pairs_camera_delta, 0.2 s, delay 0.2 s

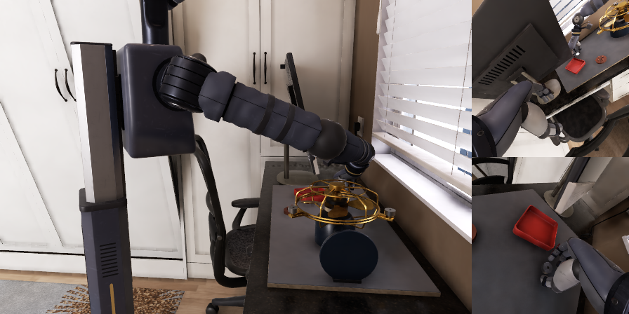R 364 153 1164, 1 97 23, -10 -23 97, 21, tips 15 22 125, 15 72 126, 6 43 74, -10 40 66, -22 39 59. L -46 -185 1353, 2 97 23, -100 0 8, 56, tips 15 -11 125, 24 -82 125, 6 -82 125, -10 -40 66, -22 -39 59. Base. Camera 454, -2 -97 -23

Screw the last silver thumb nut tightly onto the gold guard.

R: position x=+1 y=+2 z=+1 rotation rx=+0.0 ry=+0.1 rz=-0.1 grip=-1 thumb thumb_x=-1 thumb_y=+0 thumb_z=+0 index index_x=+0 index_y=+0 index_z=+0 middle middle_x=+0 middle_y=+0 middle_z=-1 ring ring_x=+0 ring_y=+0 ring_z=+0 little little_x=+0 little_y=+0 little_z=-1 | L: position x=+0 y=+0 z=-1 rotation rx=+0.0 ry=+0.0 rz=+0.0 grip=+1 thumb thumb_x=+0 thumb_y=+0 thumb_z=+0 index index_x=+0 index_y=+0 index_z=+0 middle middle_x=+0 middle_y=+0 middle_z=+0 ring ring_x=+0 ring_y=+0 ring_z=+0 little little_x=+0 little_y=+0 little_z=+0 | base forward=+0 left=+0 turn_left=+0.0
